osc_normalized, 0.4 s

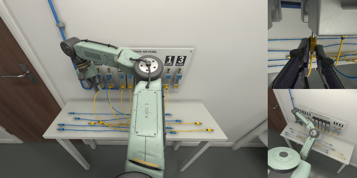R 719 216 193, 3 -23 -97, 3 -97 23, 12. Base. Head 0 38. Camera 242 0 560, 79 0 -61, 0 -100 0

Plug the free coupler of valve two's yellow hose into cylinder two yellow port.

[0.078, 0.006, -0.042, 0.000, 0.000, 0.000, 1.00, 0.000, 0.000, 0.000, 0.000, 0.000]
